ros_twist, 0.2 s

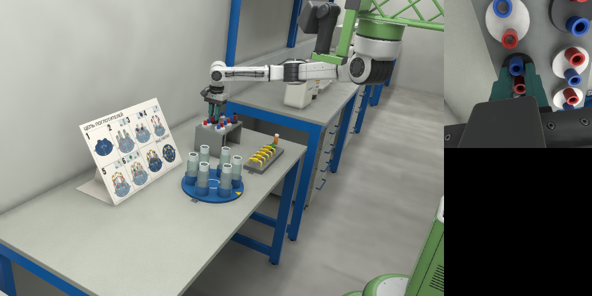R 981 -87 950, 0 0 -100, -100 -9 0, 21. Base. Camera 80 1342 1583, 46 -78 -42, -83 -54 10

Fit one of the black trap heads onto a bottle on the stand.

twist: {linear: {x: 0.001, y: 0.002, z: 0.000}, angular: {x: 0.00, y: 0.00, z: 0.00}}
gripper: {position: 0.010}
cmd_vel: {linear: {x: 0.000, y: 0.000}, angular: {z: 0.00}}
